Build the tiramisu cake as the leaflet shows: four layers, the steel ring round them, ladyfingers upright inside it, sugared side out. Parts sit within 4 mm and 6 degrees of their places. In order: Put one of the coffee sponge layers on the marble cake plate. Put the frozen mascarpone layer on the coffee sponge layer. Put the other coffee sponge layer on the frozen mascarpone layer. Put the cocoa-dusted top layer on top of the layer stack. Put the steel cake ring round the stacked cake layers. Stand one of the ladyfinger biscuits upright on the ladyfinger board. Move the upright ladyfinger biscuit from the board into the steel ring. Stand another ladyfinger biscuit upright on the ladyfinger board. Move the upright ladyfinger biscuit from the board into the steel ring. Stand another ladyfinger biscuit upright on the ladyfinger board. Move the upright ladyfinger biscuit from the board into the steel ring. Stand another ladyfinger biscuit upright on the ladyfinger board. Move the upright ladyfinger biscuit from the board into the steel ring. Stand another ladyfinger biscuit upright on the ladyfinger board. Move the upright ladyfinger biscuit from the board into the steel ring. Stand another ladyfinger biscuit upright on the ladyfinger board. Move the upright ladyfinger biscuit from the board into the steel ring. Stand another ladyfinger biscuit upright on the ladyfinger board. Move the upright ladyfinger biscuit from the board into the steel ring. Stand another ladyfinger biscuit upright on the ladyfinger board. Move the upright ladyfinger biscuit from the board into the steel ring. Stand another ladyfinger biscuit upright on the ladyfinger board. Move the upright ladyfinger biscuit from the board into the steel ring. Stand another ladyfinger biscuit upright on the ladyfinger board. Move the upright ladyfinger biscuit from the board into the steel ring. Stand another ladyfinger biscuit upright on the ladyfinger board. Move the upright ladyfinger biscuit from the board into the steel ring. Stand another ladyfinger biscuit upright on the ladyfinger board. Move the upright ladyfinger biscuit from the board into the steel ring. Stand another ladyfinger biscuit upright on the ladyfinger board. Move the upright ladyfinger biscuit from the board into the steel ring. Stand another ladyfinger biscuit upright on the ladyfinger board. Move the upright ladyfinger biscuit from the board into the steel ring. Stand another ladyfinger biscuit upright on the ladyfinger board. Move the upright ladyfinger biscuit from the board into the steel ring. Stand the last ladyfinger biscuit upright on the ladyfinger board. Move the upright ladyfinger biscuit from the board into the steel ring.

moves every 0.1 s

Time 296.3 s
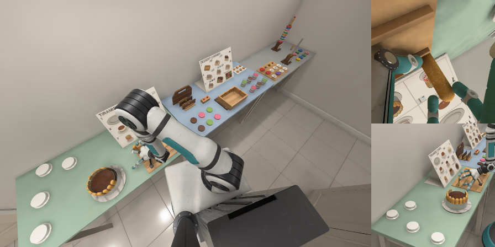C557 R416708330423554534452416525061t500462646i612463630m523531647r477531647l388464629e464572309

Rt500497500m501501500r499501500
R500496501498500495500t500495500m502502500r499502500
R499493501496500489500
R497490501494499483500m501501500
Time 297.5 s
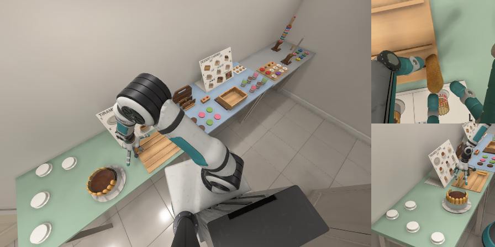C557 R411701332489599505410488542050t500467647i613464629m519527647r481527647l388464629e475556303

R495496503493500484500t500504499i499500501m498497499r502497499l501500501
R498497501496500491500t500501500i500500499m499498500r500499500l500500499
Rt500503500m497496500r502497500
Rt500504500i501500499l499500499
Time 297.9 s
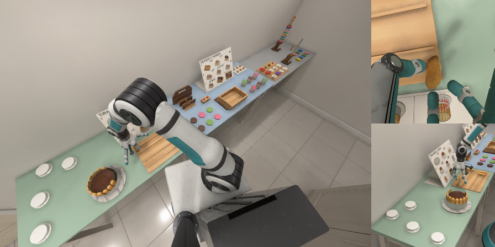C557 R411700332500600500409500543043t500471646i612464629m517524647r482524647l388464629e472560305

Rt500504500m497496500r503496500
Rt500504500m497496500r503496500
Rt500504500m497496500r503496500
Rt500504500m497496500r503496500
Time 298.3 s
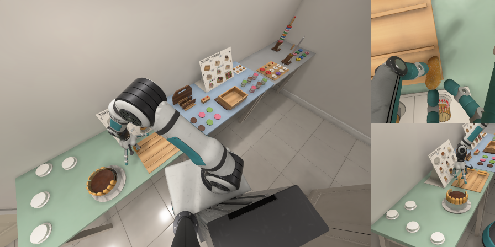C557 R411700332500600500409500543032t500476646i613464629m514519647r486520647l387464629e472560305

Rt500504500m497496500r503496500
Rt500504500m497496500r503496500
Rt500504500m496495500r503496500
Rt500504501m496495500r503496500
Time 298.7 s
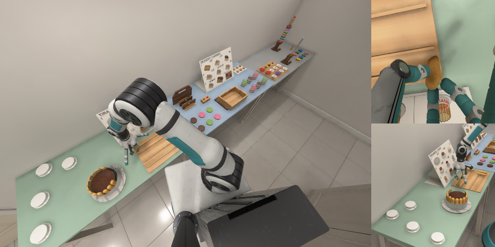C557 R411700332500600500409500542021t500481646i613464629m511514647r489515647l387464629e472560305

Rt500504501m496495500r503496500
Rt500505500m496495499r503495500
Rt500506499m496495499r503495499
Rt500506499m496495499r504495499
